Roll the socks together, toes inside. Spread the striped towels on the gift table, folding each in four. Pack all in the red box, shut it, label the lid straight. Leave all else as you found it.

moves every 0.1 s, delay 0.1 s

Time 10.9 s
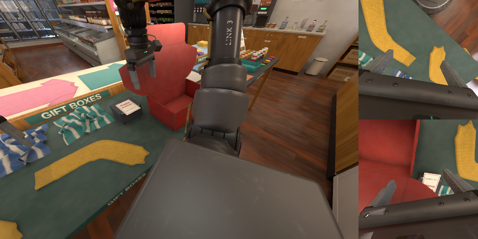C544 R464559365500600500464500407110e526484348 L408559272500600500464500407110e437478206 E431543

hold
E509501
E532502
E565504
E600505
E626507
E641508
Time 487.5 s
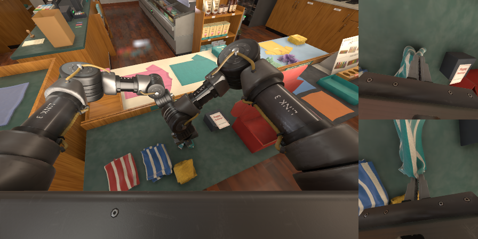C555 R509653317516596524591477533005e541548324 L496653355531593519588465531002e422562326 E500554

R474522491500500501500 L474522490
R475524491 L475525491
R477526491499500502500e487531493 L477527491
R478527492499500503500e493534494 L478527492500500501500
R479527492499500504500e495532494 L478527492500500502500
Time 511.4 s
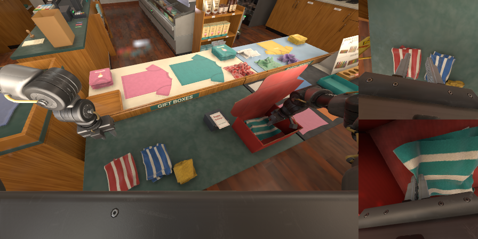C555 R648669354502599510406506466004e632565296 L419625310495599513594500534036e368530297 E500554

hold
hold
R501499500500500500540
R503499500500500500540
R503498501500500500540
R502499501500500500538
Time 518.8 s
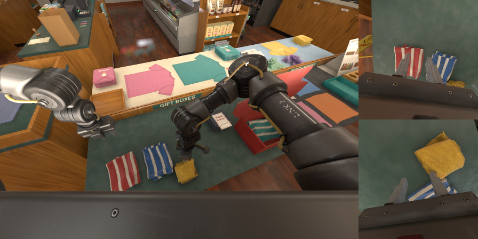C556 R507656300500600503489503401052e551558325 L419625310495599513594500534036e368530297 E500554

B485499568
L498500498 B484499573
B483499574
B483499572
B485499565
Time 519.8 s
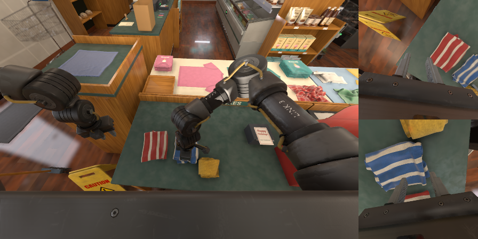C555 R507656300501600504489504401052e552558327 L419625310495599514594500534036e368531297 E500554

hold
L501500500
hold
hold
hold
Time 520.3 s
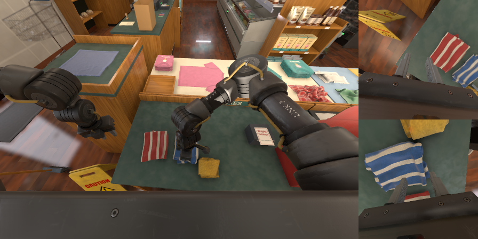C555 R507656300500600503489503401052e552558326 L419625310495599514594500534036e369530298 E500554

hold
R501506499499500500504
R502513498
R503521497498499500500
R504526498498499500500
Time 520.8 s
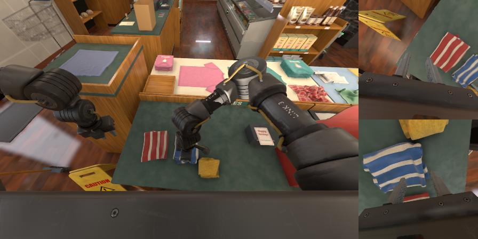C555 R507658299500600503489503401056e552560326 L419625310495599514594500534036e368530298 E500554

R503529498498499501500
R502529498
R501523498
R501516499500500500500
R501508500
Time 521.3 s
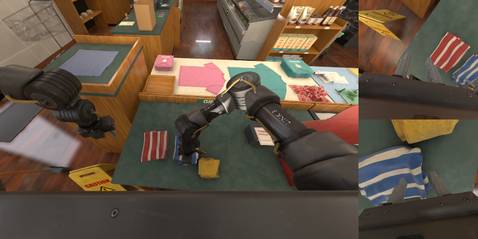C555 R509672298500600500490500400056e555572324 L419625310495599514594500534036e368530297 E500554

hold
hold
hold
R500502500
R500505500
R500508500
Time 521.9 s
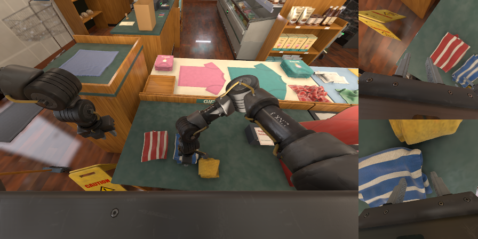C555 R509674298500600500490500400056e555574324 L419625310495599514594500534036e368530298 E500554

R500507500
R500505500
hold
hold
hold
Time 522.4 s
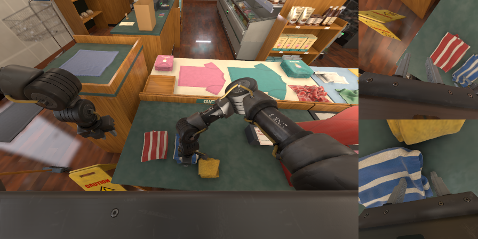C555 R509676299500600500490500401056e555576324 L419625310495599514594500534036e368530298 E500554

R500501501500500500495
R500501502
R500501503
R501501502499500500495
R501501503
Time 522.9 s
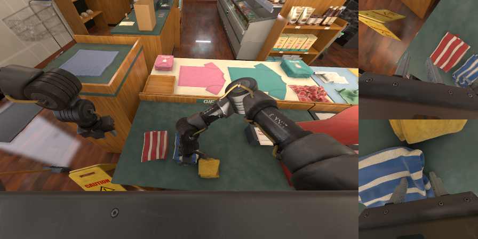C555 R509676299500600501490501401051e555576324 L419625310495599514594500534036e368530298 E500554

R501501503499500500495e500496501
R501501503e499496501
R501501503500500500495e500499500
R500501503
R501501503500500500495
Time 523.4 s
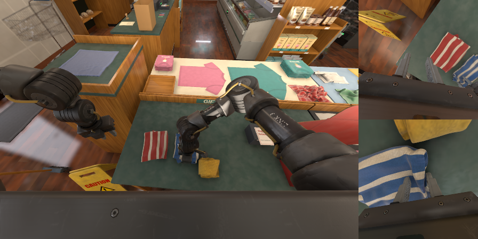C555 R509676301500600500490500400036e555574324 L419625310495599514594500534036e369530298 E500554

R501501504
R501501504499500500495
R501501504
R501501503500500500495
R501501503
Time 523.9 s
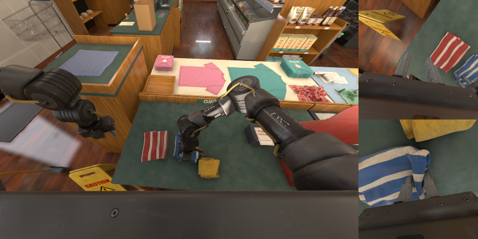C555 R509676302500600500490500400026e556574324 L419625310495599514594500534036e369531298 E500554

R501501503500500500495
R501501504
R500502503500500500495
hold
R500502501500500500496
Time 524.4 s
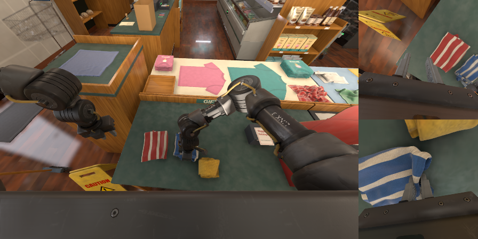C555 R509676304500600500490500400013e557574324 L419625310495599514594500534036e368531298 E500554

hold
R501502501500500500497
hold
hold
hold
R501497502500500499497
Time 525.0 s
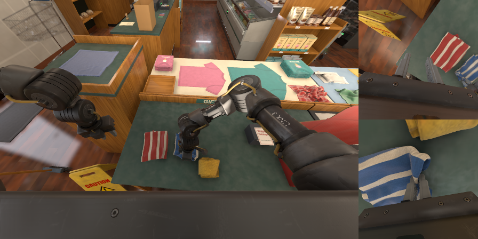C555 R509676304499600500490500400008e557574324 L419625310495599514594500534036e369531298 E500554

R501491504
R501484506
R501477507499500500497
R501473508
R501474507
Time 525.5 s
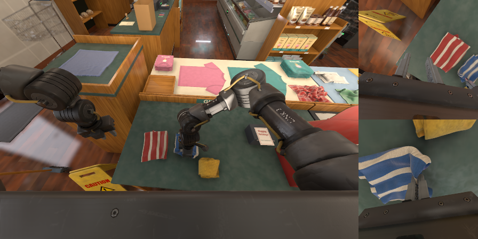C555 R510669306500600500490500400004e558569325 L419625310495599513594500534036e369530297 E500554

R501479506
R501485504e501484502
R500492502
hold
hold
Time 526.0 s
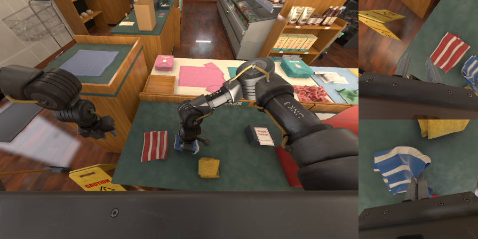C555 R510661309500600499490500400004e559561327 L419625310495599514594500534036e368531298 E500554

hold
hold
hold
R501501500
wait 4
R500492504
R501483509
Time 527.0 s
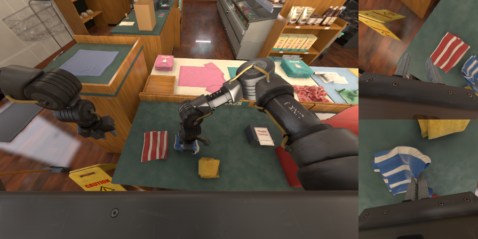C555 R510661309500600499490499400004e559561327 L419625310495599514594500534036e368531298 E500554

R503472516
R505467520
R506465522
R507466522
R508467523500501500500
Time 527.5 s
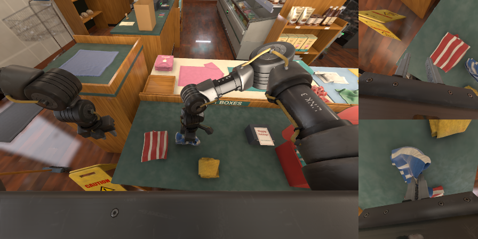C555 R512647317500600500490500400004e564550327 L419625310495599514594500534036e368531298 E500554

R510467523e515471497
R514468523500501500500e518472496
R517469522500501500500e520474495
R521471522e522477494
R523472522500501500500
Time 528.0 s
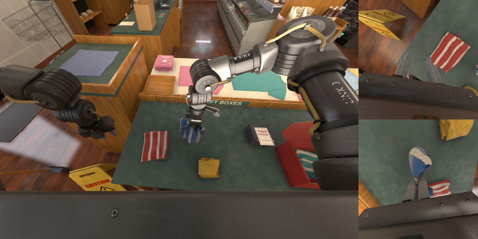C555 R518631329500600500489499401004e572536326 L419625310495599514594500534036e369530298 E500554

R526472523500502500500
R526474522
R523479518
R517486512
R509493506
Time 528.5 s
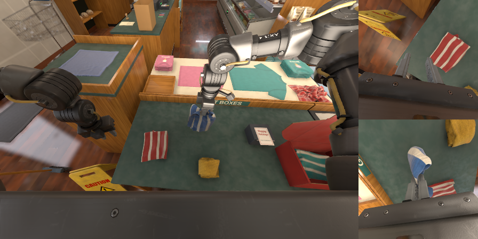C555 R530619339500600499487499401004e584527322 L419625310495599514594500534036e368531298 E500554

hold
R500500500
R500500500
hold
hold
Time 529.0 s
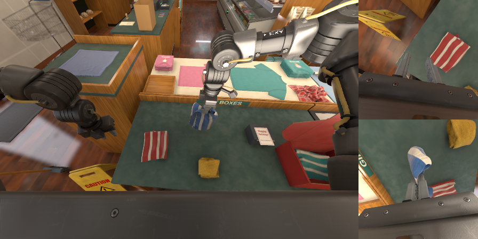C555 R532617340500600499487499401004e586526321 L419625310495599514594500534036e369530298 E500554

hold
hold
hold
hold
hold
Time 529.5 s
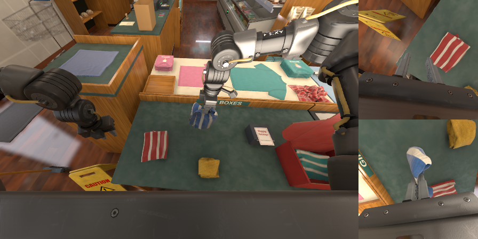C555 R532617340500600499487499401004e585526321 L419625310495599514594500534036e368530298 E500554

hold
hold
hold
hold
B500500496
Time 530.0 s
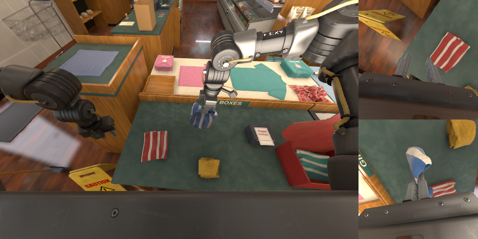C555 R532617340500600499487499401004e585526321 L419625310495599514594500534036e368530298 E500554

B500500484
B500500468
R502500500501501500500 L502499501 B500500452
R504500500 L503499501 B500500440
L503499501 B500500432
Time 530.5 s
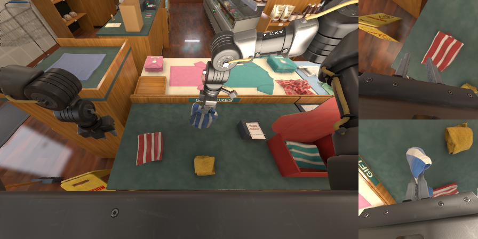C555 R532617340500600500486500401004e584526323 L420625310495599514594500534036e367531295 E500554

B500500427
B500500425
L500500499 B500500428
B500500435
B500500447
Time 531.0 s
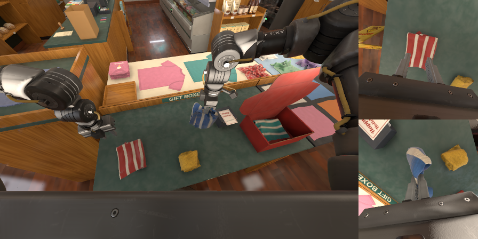C555 R532617340500600500486500401004e583526323 L420625310495599513594500534036e367530295 E500554

B500500459
L498500499 B501500475
hold
R497500500 L497500499
hold
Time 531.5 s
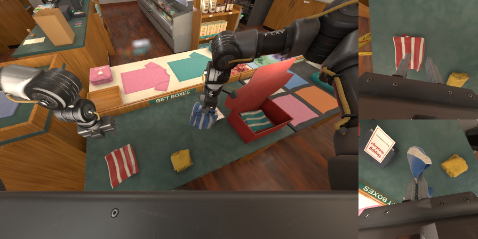C555 R532617340500600500486500401004e586526321 L419625310495599513594500534036e368530298 E500554

hold
hold
hold
hold
hold
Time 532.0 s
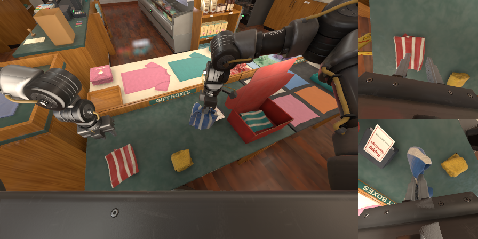C555 R532618340500600500486500401004e585526321 L419625310495599514594500534036e368530298 E500554

hold
hold
hold
hold
hold
hold
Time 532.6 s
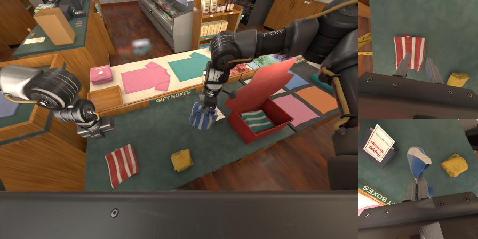C555 R532617340500600500486500401004e585526321 L419625310495599514594500534036e368530298 E500554

hold
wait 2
R508496499500504500500
R518491499500508500500e515490493
R529486499500512500500e523481487
R536484498500515500500e529481484
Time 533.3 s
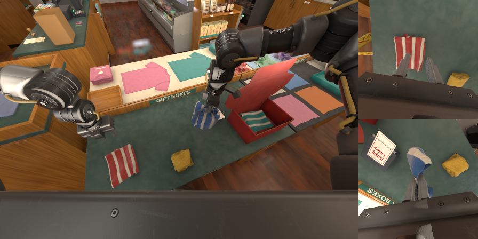C555 R535616340500600500481500402004e588525320 L419625310495599513594500534036e369530297 E500554

R539484499500516500500
R539485500499517500500
R539486502499517500500
R539488503500517500500
R539490505501516499500e526492482
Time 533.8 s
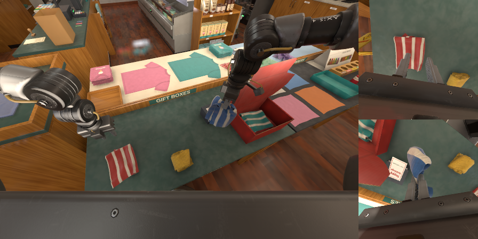C555 R555608340500600500453500412004e604519312 L419625310495599514594500534036e368530297 E500554

R540491506501515499500e522487481
R540492507502515499500e519488482
R540493507503514498500
R541494508503514498500
R542494510504514498500
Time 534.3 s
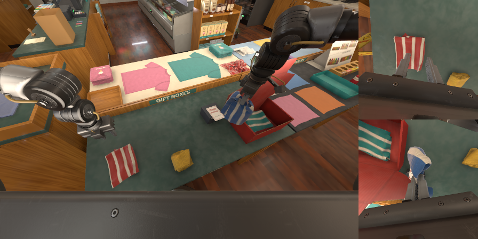C555 R573604343501600502434503425004e616515303 L419625310495599514594500534036e368530298 E500554

R541496510504514498500
R541497511503514497500
R540497512503513497500e512501490
R540498514504512497500e511501490
R540500515504511497500e509502492
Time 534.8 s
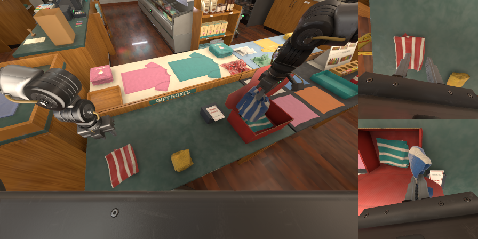C555 R593602348506600507419509442004e624517297 L419625310495599514594500534036e368530298 E500554

R541502515503510497500
R540503516503509497500
R540505517503508496500
R540506517504508496500
R537507516504508496500
